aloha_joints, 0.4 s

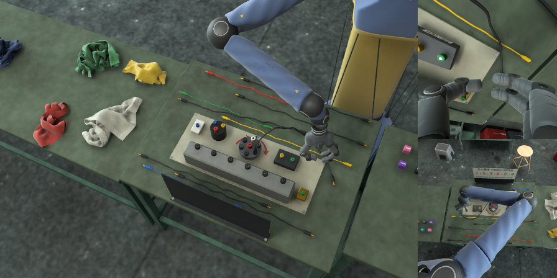R joints 70 55 -94 120 -62 -26 44, 637 -233 969, 21 16 -97, -24 97 11, 17, tips 0 -21 159, 15 19 160, -15 19 160. Torso joints 930. Base. Camera 1452 -347 2623, -43 -20 -88, -25 96 -9
[1.218, 0.959, -1.637, 2.086, -1.090, -0.455, 0.763, 0.11, 0.000, -0.021, 0.159, 0.015, 0.019, 0.160, -0.015, 0.019, 0.160, 0.930, 0.000, 0.000, 0.000]

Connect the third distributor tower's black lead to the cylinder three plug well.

[1.221, 0.752, -1.689, 1.886, -1.204, -0.349, 0.556, 0.11, 0.000, -0.020, 0.159, 0.015, 0.019, 0.160, -0.015, 0.019, 0.160, 0.930, 0.000, 0.000, 0.000]
